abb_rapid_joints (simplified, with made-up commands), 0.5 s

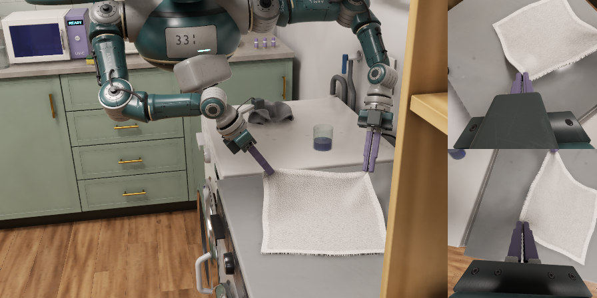R joints 50 2 -80 86 -119 60 -22, 253 161 95, -7 57 -82, 99 13 1, 3. L joints 39 94 -79 94 126 -27 -61, 296 403 95, 43 -27 -86, -53 -85 0, 3. Torso joints 667. Camera 1396 -93 661, -91 12 -40, 14 99 -4
T_ROB_R: MoveAbsJ [49.9,2.2,-80.2,85.7,-118.6,60.4,-21.9], v10, fine, tool0;
T_ROB_R: g_MoveTo 3.3;
T_ROB_L: MoveAbsJ [39.0,94.2,-79.4,94.4,126.3,-27.2,-60.7], v10, fine, tool0;
T_ROB_L: g_MoveTo 3.0;
Set_torso [667.1];

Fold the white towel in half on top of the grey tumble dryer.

T_ROB_R: MoveAbsJ [63.6,0.9,-70.7,99.0,-109.8,76.3,-7.8], v300, fine, tool0;
T_ROB_R: g_MoveTo 0.0;
T_ROB_L: MoveAbsJ [45.3,109.6,-65.2,105.0,126.0,-45.3,-51.0], v300, fine, tool0;
T_ROB_L: g_MoveTo 0.1;
